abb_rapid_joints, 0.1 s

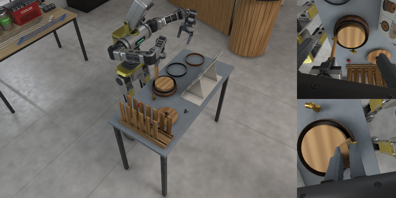R joints 97 -8 -96 107 -74 99 -154, 232 35 228, -5 -34 -94, -100 4 3, 11. L joints 93 71 -64 113 -58 106 124, 336 263 382, -11 -33 -94, 95 -31 0, 110. Torso joints 476. Base. Camera 1235 -1187 1499, -46 51 -73, 77 63 -6
T_ROB_R: MoveAbsJ [97.2,-7.8,-95.7,107.1,-74.4,98.9,-153.6], vmax, fine, tool0;
T_ROB_R: g_MoveTo 11.2;
T_ROB_L: MoveAbsJ [93.4,70.9,-63.8,112.5,-58.2,106.3,123.9], vmax, fine, tool0;
T_ROB_L: g_MoveTo 110.0;
Set_torso [476.1];
Set_base [0.0,0.0,0.0];

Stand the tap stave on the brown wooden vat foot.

T_ROB_R: MoveAbsJ [97.2,-7.8,-95.8,107.1,-74.5,98.8,-153.6], vmax, fine, tool0;
T_ROB_R: g_MoveTo 26.2;
T_ROB_L: MoveAbsJ [93.4,70.8,-63.8,112.5,-58.2,106.3,123.9], vmax, fine, tool0;
Set_base [-0.2,0.0,0.0];
